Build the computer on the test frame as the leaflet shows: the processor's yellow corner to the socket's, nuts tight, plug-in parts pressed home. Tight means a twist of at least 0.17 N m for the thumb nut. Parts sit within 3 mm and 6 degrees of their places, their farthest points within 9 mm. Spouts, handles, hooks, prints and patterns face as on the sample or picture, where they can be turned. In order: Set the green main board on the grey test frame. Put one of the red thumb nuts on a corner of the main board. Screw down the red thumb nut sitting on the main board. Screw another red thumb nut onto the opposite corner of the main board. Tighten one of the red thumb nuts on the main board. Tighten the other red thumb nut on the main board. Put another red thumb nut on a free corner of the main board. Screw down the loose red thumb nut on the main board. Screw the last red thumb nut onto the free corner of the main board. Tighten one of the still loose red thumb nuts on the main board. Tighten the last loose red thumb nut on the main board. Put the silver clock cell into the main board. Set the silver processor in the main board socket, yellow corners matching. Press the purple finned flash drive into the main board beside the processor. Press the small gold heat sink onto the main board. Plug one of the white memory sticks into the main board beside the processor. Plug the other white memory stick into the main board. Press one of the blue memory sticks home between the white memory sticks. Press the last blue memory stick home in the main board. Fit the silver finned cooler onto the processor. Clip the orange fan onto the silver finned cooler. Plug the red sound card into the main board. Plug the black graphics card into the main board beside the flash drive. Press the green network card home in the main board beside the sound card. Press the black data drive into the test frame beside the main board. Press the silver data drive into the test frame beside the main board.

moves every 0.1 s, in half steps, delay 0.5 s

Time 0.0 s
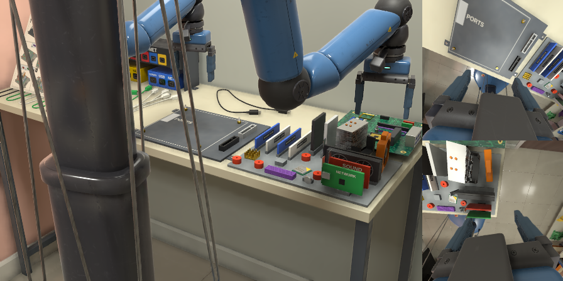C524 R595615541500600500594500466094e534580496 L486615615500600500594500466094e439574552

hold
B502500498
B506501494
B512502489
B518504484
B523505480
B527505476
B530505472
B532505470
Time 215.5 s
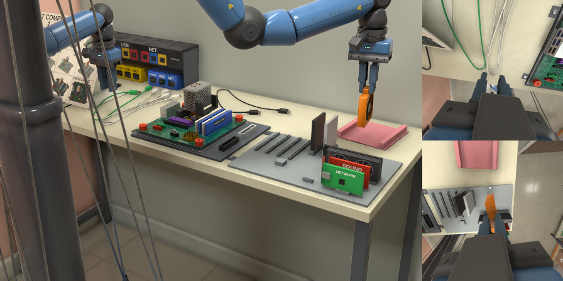C524 R590612579501600499588499452013e514568557 L416638662500600500582500442026e373581595

R395498574505504496500
R396498576506502494500
R394498575506502497500
R394498575505504499500
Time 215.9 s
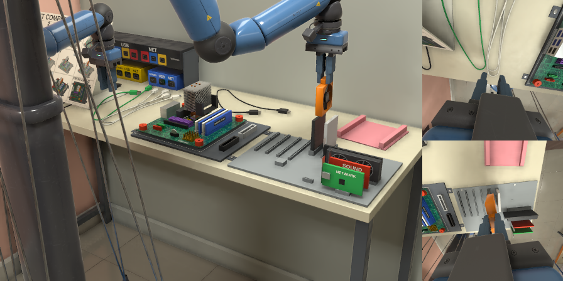C524 R567611594501600500586499450013e498575560 L416638662500600500582500442026e373581596

R394498575504504500500
R395498574506504501500
R395498574505504503500
R394496575
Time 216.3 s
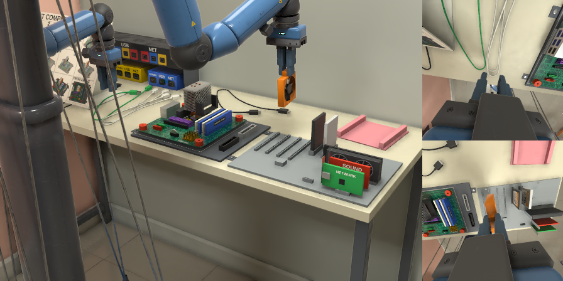C524 R543610611505600503585498448013e485579559 L416638662500600500582500442026e373581596

R394496575502502504500
R400504569499504506500
R413520559492504507500
R437534542490502506500
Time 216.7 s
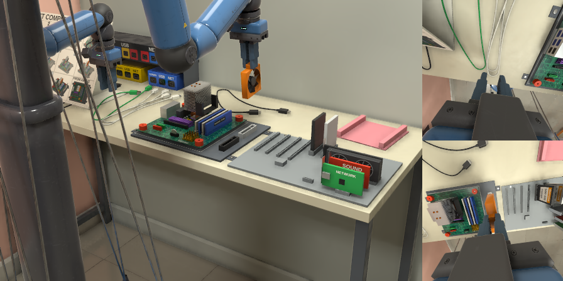C524 R520610627505600506583499445013e478580560 L416638662500600500582500442026e373581595

R466546522494500503500
R488540509
R496524502
R498510499
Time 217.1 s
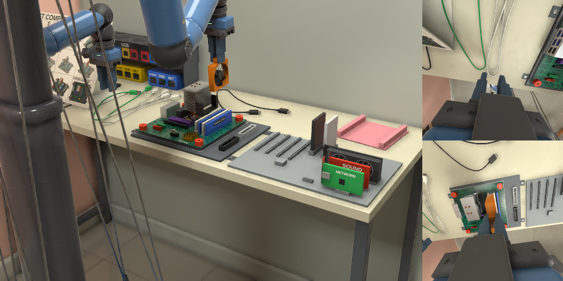C524 R499611641502600503582500443013e475579567 L416638662500600500582500442026e373581595

hold
hold
hold
hold
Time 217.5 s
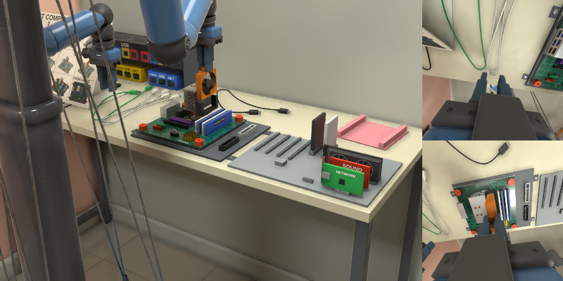C524 R494619644501600500582499443013e474578569 L416638663500600500582500442026e373581595

hold
R501500503499500502500
R499502506499502502500
R497504505
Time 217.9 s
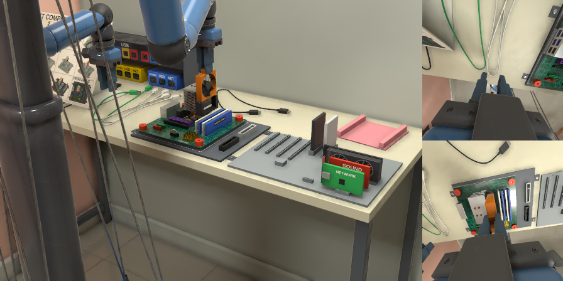C524 R494619644501600500582500443013e474578569 L416638662500600500582500442026e373581595

R498506503
R499508502
R500510500
R498512499
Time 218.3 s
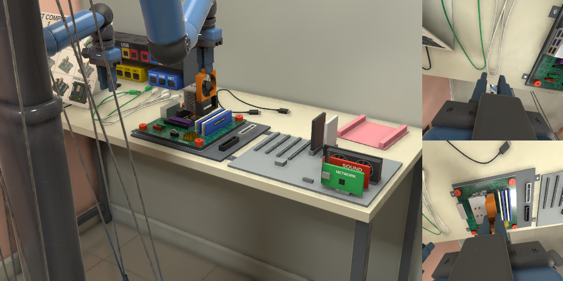C524 R494619645500600500582500442013e474578570 L416638662500600500582500442026e373581595

R498512499
R500508500
R500502500
hold
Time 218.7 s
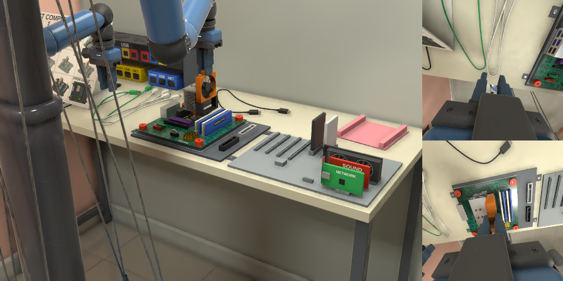C524 R494621645500600499582500442013e474578570 L416638662500600500582500442026e373581595

hold
R500512500
R500524500
R501526498
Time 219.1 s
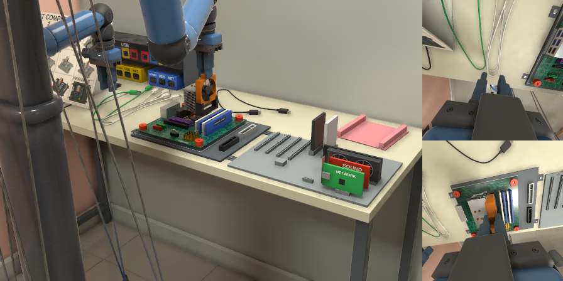C524 R494623645500600500582500442013e474578569 L416638662500600500582500442026e373581595

R501524498
R499522497
R499522497
R499524497
R499532495
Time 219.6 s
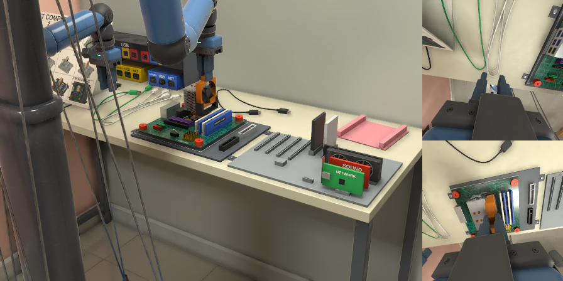C524 R494627645500600500582500442013e474578569 L416638662500600500582500442026e373581595

R499534495
hold
R500526496
R499516497
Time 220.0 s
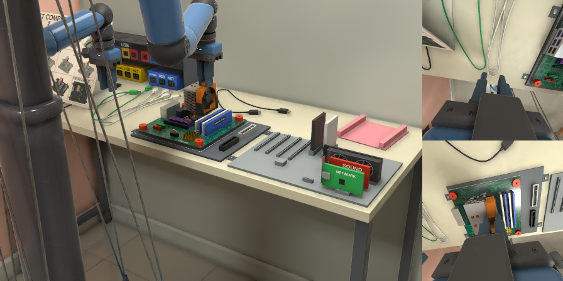C524 R494630645500600500582500442013e474578569 L416637662500600500582500442026e373581596

R499508497
R498502499
R500500500
hold
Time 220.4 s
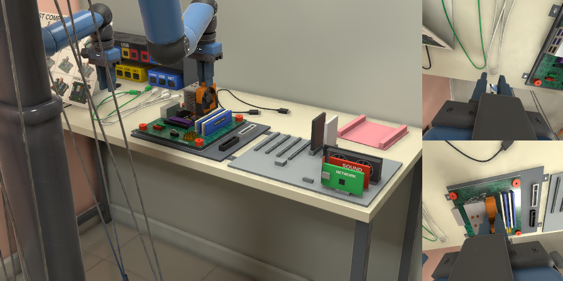C524 R494630645500600500582500442013e474578569 L416638662500600500582500442026e373581595

hold
R498500499500500500511
hold
hold
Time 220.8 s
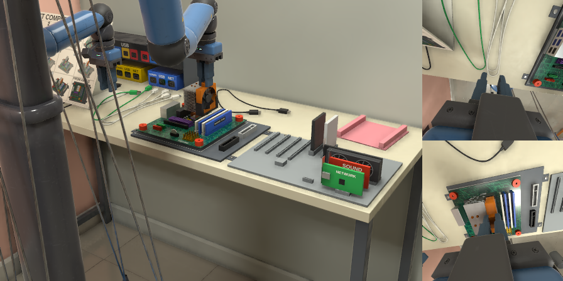C524 R494630645500600500582500442013e474579568 L416638662500600500582500442026e373581595

hold
hold
hold
R502490501
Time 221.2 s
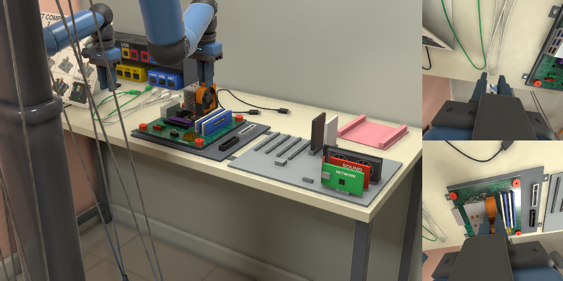C524 R494630645500600500582500442013e474579568 L416637662500600500582500442026e373581595

R502476501
R506462494500496500500
R515452481500492500500
R532464461498484499500
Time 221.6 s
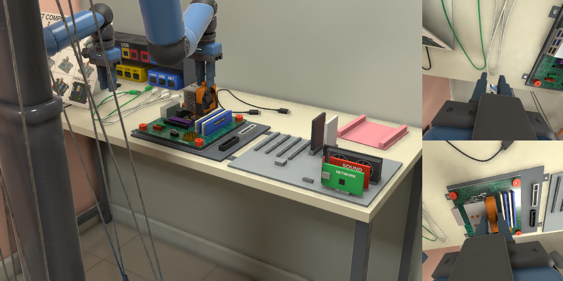C524 R494630645500600500582500442024e474579568 L416637662500600500582500442026e373581595

R551490435498472499500
R568508417500464500500
R576512408500462500500
R577514406500460500500
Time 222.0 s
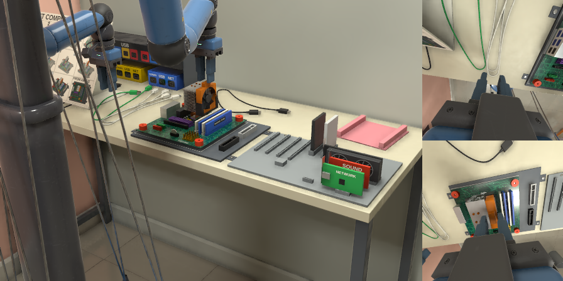C524 R495624644500600500583500444024e474579568 L416638663500600500582500442026e373581595

R576516408498460499500
R576514408498460499500
R576514408498460499500
R576516408499460497500
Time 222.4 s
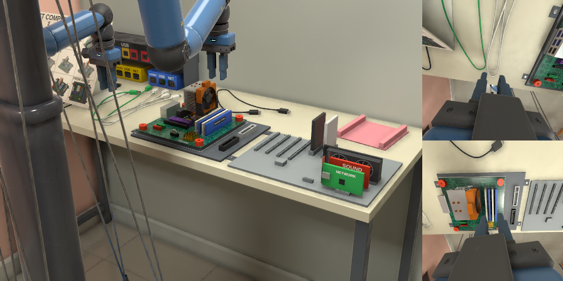C524 R507622629500600500593500464024e474581557 L416638662500600500582500442026e373581595

R579514407499460497500
R578514404498460499500
R579514407498460499500
R579514407498460499500
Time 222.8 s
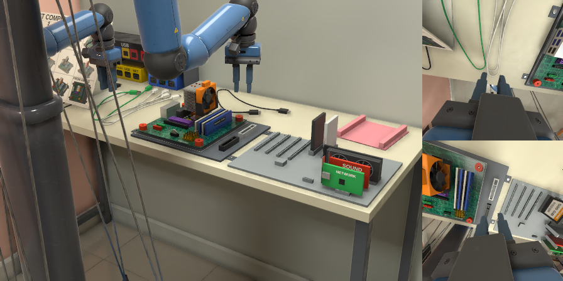C524 R524625608499600500600501494024e473582549 L416638662500600500582500442026e373581595

R579514407498460499500
R579514407499460497500
R579514407499460497500
R577514406498460499500
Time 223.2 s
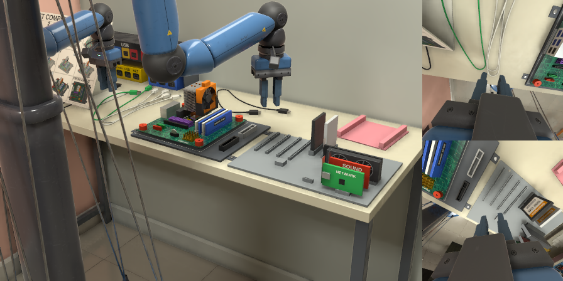C524 R541628588499600500597501525024e474582548 L416638662500600500582500442026e373581595

R579514407498460499500
R576514412498462499500
R568516422498466499500
R551524439498474499500
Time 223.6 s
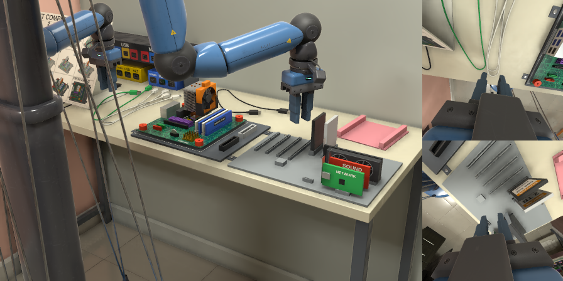C524 R558631567499600500585500553024e483581547 L416638662500600500582500442026e373581595

R529534466499484497500
R513532485
R505518496
R500508500
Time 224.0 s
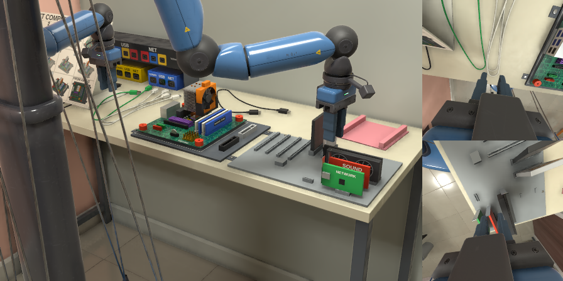C524 R575634547499600500565501576024e497577544 L416638662500600500582500442026e373581595

hold
hold
hold
hold
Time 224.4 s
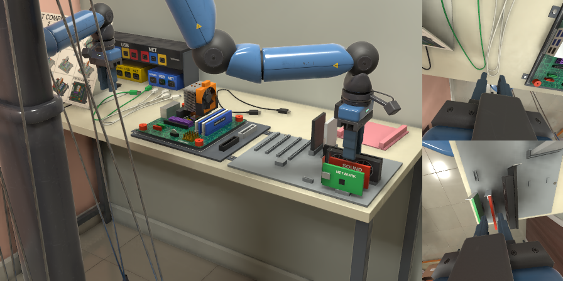C524 R581641540500600500557500582024e501576543 L416638662500600500582500442026e373581595

hold
R501512503500500500492
R501526503
R499528502502500501500
R500520500
R500510500
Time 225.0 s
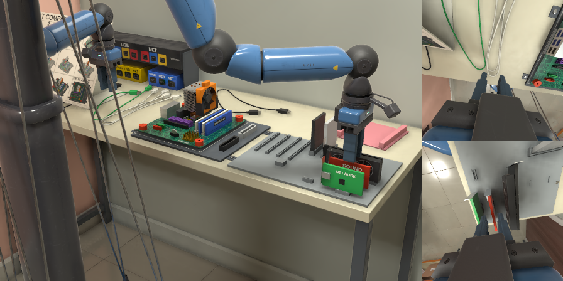C524 R581642540500600500558500582024e501576543 L416638662500600500582500442026e373581595

hold
R500500500
hold
hold
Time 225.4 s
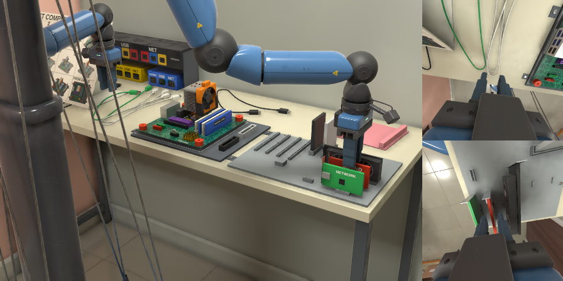C524 R581647541500600500557500582016e502575543 L416638662500600500582500442026e373581595

hold
R500500500500500500484
hold
hold
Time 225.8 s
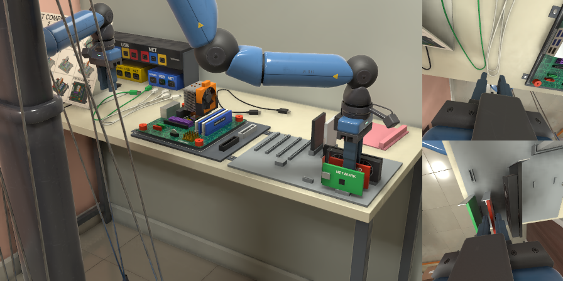C524 R581648541500600500558500582016e502575543 L416638662500600500582500442026e373581595

hold
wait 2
R500490500
R500474500
R490460506
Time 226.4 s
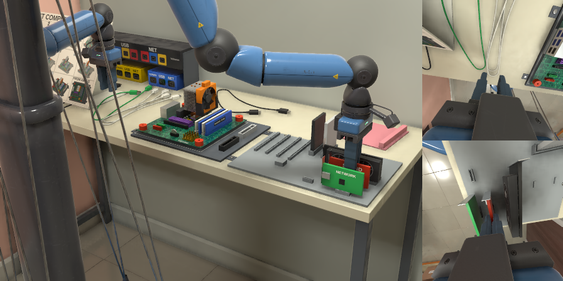C524 R581648541500600500558500582005e502575543 L416638662500600500582500442026e373581595

R473454519
R449462537
R422480555
R407492566
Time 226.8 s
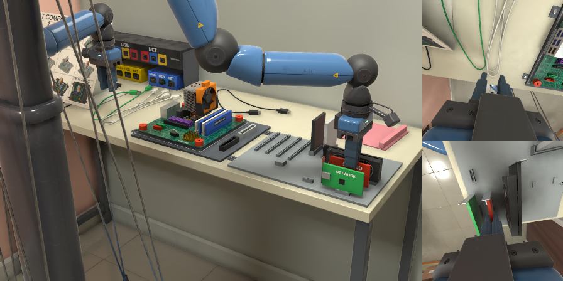C524 R581645541500600500557500582005e502575543 L416638662500600500582500442026e373581595

R400496569
R400498569
R402500570
R404498571
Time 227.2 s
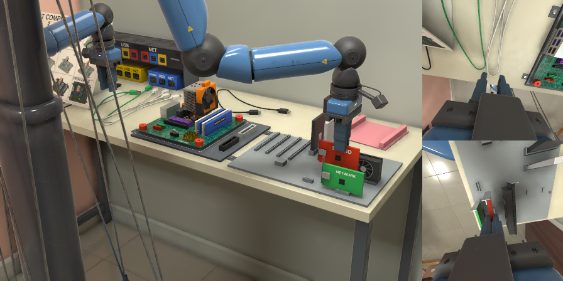C524 R570637548500600500558500582005e490579545 L416638662500600500582500442026e373581595

R402498570
R402498570
R401498572
R401498572
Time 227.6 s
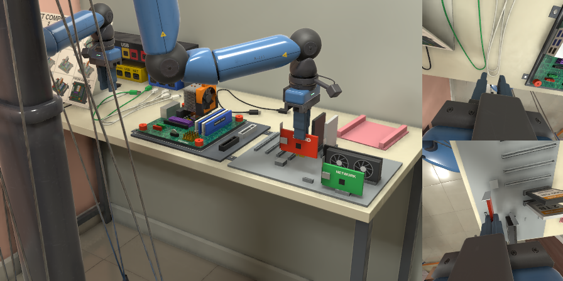C524 R548637564500600500558500582005e470582545 L416638662500600500582500442026e373581596

R401498572
R402498570
R401500572
R401500572
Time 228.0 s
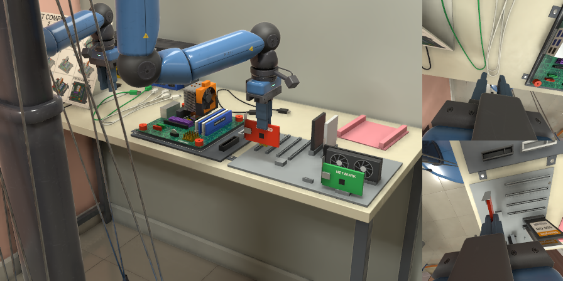C524 R526636580500600500558500582005e458581538 L416638662500600500582500442026e373581595

R401498572
R401498572
R401498572
R400496574
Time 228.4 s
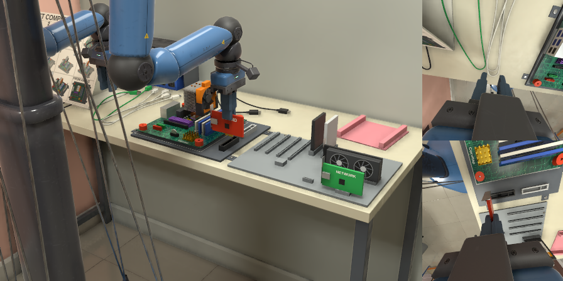C524 R504635595501600500558500582005e458580530 L416638662500600500582500442026e373581595

R400498574
R406500568
R417502561
R436512546
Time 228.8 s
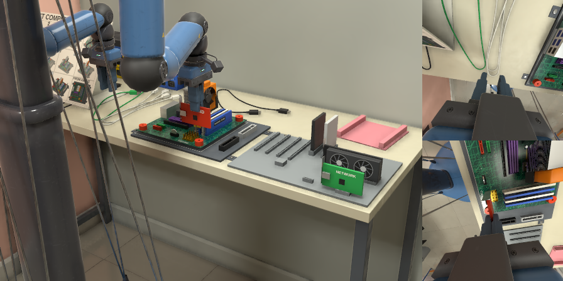C524 R482635611501600500557500582005e465581533 L416638662500600500582500442026e373581595

R462528529
R482530515
R494520506
R499508502
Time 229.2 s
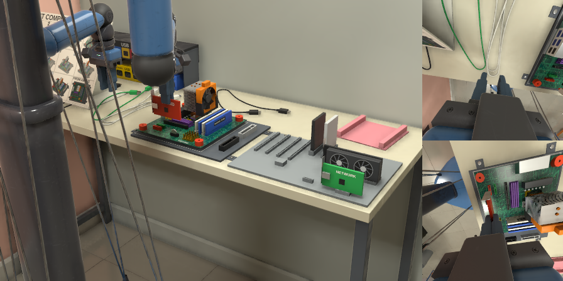C524 R460635626501600500557500582005e468582545 L416638663500600500582500442026e373581595

R500502500
hold
hold
hold
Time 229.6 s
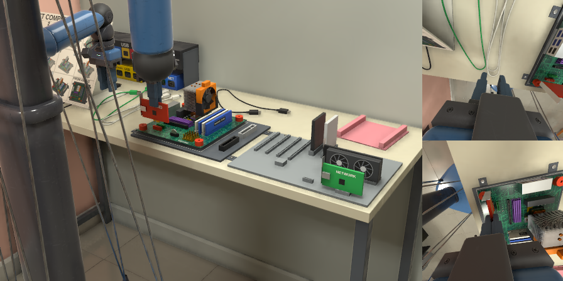C524 R457640629500600500558500582005e467582550 L416638662500600500582500442026e373581595

hold
R504502498503500506500
R504504498506500510500
R504506498507500511500
R504506498507500508500
R504508498
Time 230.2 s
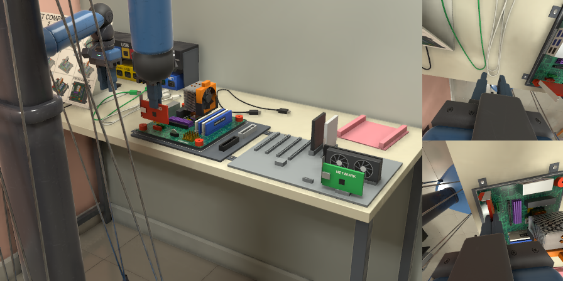C524 R456641629500600500558500582004e467582550 L416638662500600500582500442026e373581595

R501510498
R504508498
R506504494
R505506496496500495500
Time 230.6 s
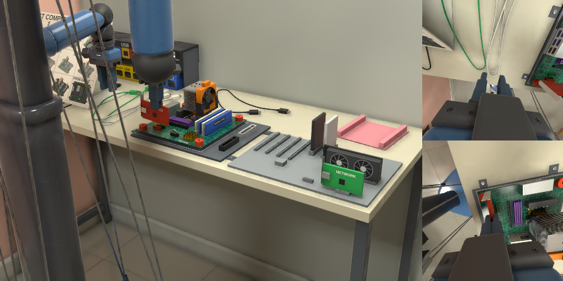C524 R457642629493600504558501582004e468582546 L416638662500600500582500442026e373581595

R501508498492500491500
R498514499491500488500
R498520499491500488500
R499530497
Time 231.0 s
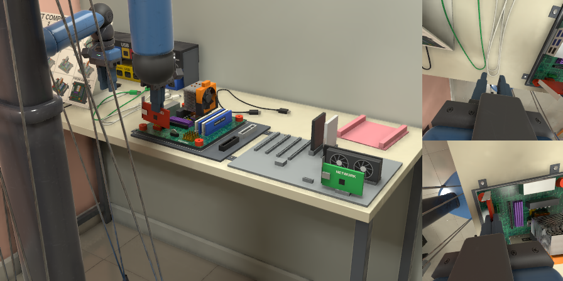C524 R458643628491599506557500582004e468582545 L416638662500600500582500442026e373581595

R500540496
R501538494
R500530496
R499516497
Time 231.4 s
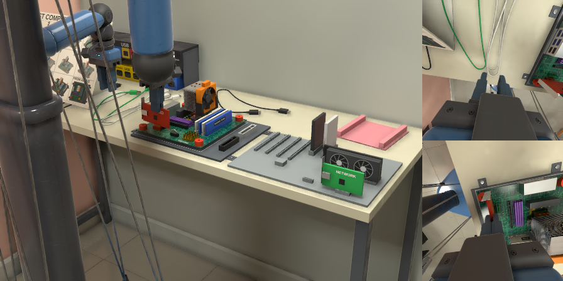C524 R457643629498600502557500582004e467582549 L416637662500600500582500442026e373581595

R500504500
R500500500
hold
hold
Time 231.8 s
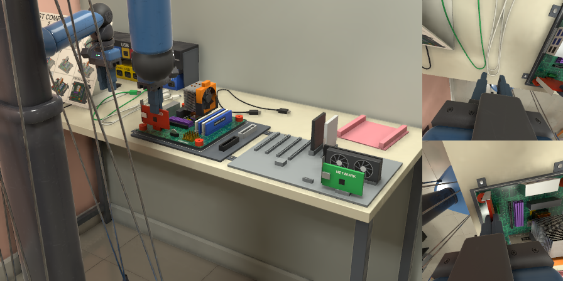C524 R457645629500600501557499582005e467582550 L416637662500600500582500442026e373581595

R498500499501500498528
hold
hold
hold
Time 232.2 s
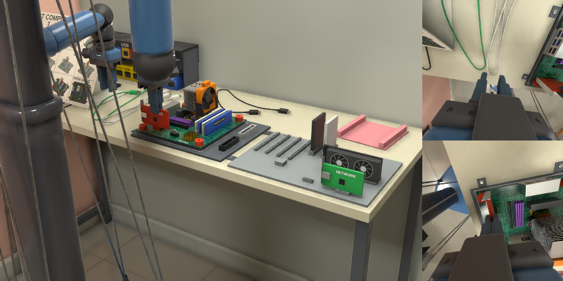C524 R457645629499600499557501582004e467582550 L416638663500600500582500442026e373581596

hold
hold
hold
hold
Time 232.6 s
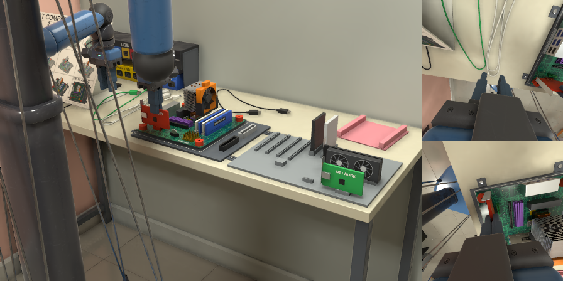C524 R457645629500600500557500582004e467582550 L416637662500600500582500442026e373581595

R500498500
R500484500
R503468499
R514454492
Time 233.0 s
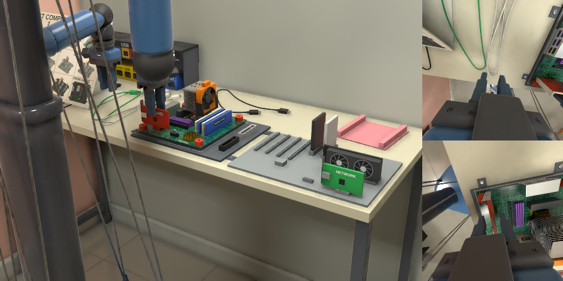C524 R457645629500600500557500582032e467582550 L416637662500600500582500442026e373581595

R532450481
R560468463
R585490448
R598500441
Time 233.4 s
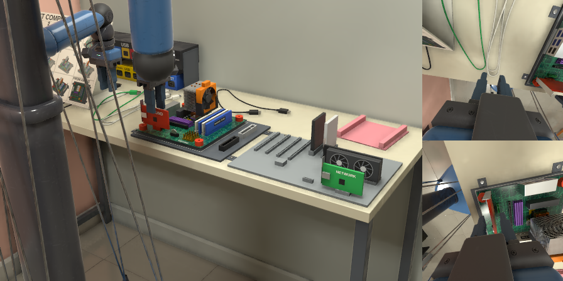C524 R457641629500600500557500582032e467582550 L416638662500600500582500442026e373581595

R605502438
R605504438
R605504438
R605502438
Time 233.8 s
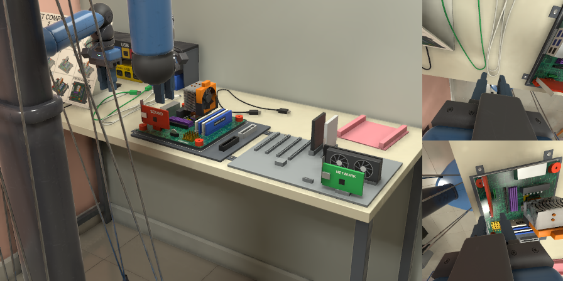C524 R469634622499600500557500582032e468582542 L416638662500600500582500442026e373581595

R605502438
R606502436
R608502437
R607502439
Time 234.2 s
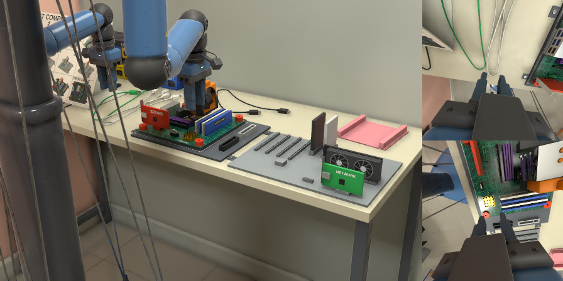C524 R492634608499600500557500582032e464581534 L416637662500600500582500442026e373581595

R605504438
R606504436
R608502437
R608502437
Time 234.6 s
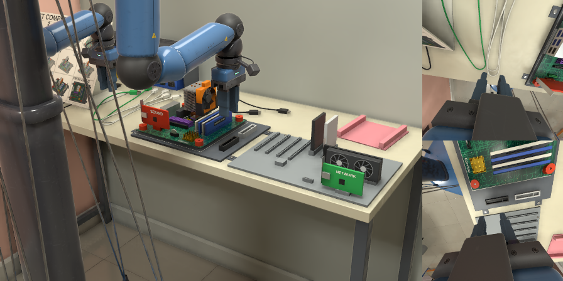C524 R515634594499600501557500582032e461581537 L416638662500600500582500442026e373581595

R606502436
R606502436
R608500437
R608500437
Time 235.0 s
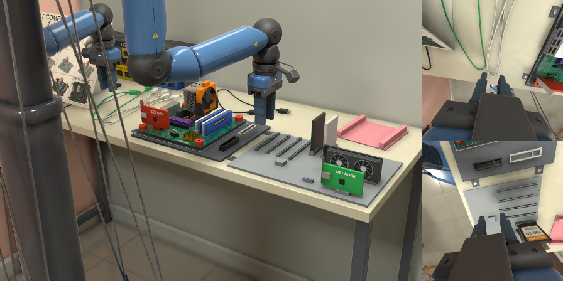C524 R539635580499600501557500582032e468582544 L416638662500600500582500442026e373581595

R605502438
R595504444
R581508452
R553522468
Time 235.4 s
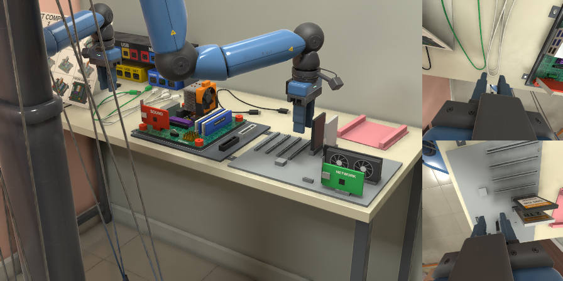C524 R562635567499600501557500582032e485580548 L416638662500600500582500442026e373581595

R528532484
R511526493
R503512499
R500504500
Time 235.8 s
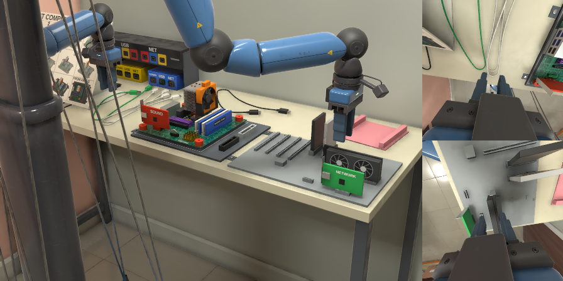C524 R582637554499600500557500582032e503575547 L416638662500600500582500442026e373581595

R500502500498500499500
hold
hold
hold
